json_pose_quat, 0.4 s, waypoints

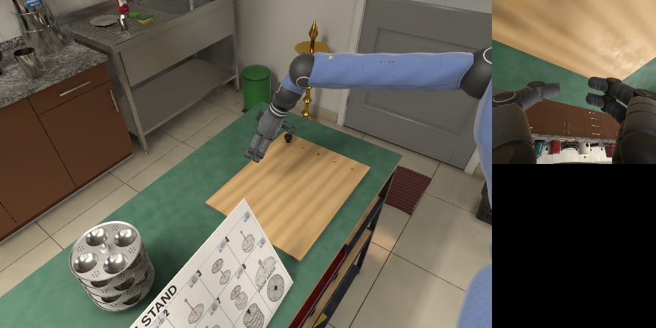R 912 -280 125, 29 31 -91, -66 75 4, 42, tips 0 -33 159, 15 31 161, -15 31 160. Base. Camera 175 240 894, 62 -40 -68, -58 -81 -4
{"arm": {"position": [0.912, -0.280, 0.125], "rotation": [0.195, -0.340, 0.915, 0.095], "gripper": 0.042, "thumb": [0.000, -0.033, 0.159], "index": [0.015, 0.031, 0.161], "middle": [-0.015, 0.031, 0.160]}, "base": [0.000, 0.000, 0.000]}

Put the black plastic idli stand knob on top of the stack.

{"arm": {"position": [0.959, -0.423, 0.095], "rotation": [0.114, -0.297, 0.947, 0.043], "thumb": [0.000, -0.032, 0.159], "index": [0.015, 0.031, 0.160]}}
